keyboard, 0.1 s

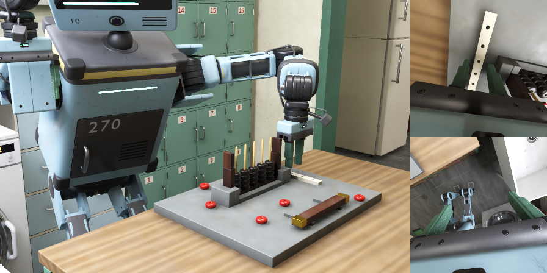R -376 175 962, 0 100 0, -84 0 -55, 110. L 250 407 1226, 0 100 0, -71 0 -71, 34. Base. Camera 476, 0 26 96, 100 -1 0

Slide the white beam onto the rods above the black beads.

L> f4
